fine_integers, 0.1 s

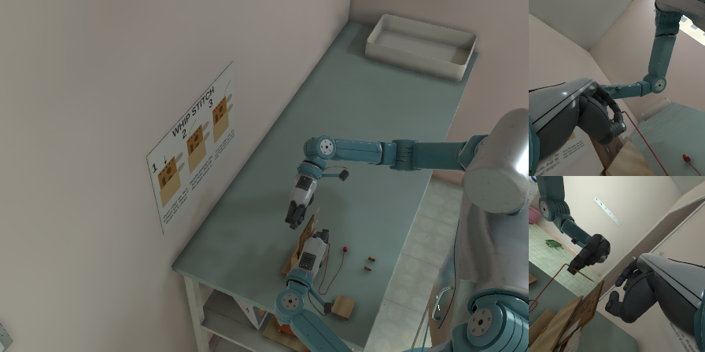R 527 -67 187, 8 46 -88, 16 87 47, 4, tips 17 33 106, 19 61 108, 6 43 74. L 445 -57 170, -13 -86 -50, 2 50 -87, 0, tips 18 -39 106, 20 -51 108, 6 -45 63. Base. Camera 351 828 1339, 19 -66 -72, -96 -27 0
52741,-6667,18721,2669,29942,7438,444,1747,3270,10631,1853,6085,10787,633,4343,7394,44516,-5744,16951,-1228,-26299,15192,0,1763,-3871,10632,1951,-5057,10817,649,-4455,6257,0,0,0

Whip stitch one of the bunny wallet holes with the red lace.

52827,-6595,18309,2604,29063,9977,425,1763,3291,10625,1849,6099,10795,632,4344,7405,44520,-5743,16947,-1229,-26296,15195,29,1797,-4468,10295,2030,-4561,10547,648,-4458,6249,1,-17,0
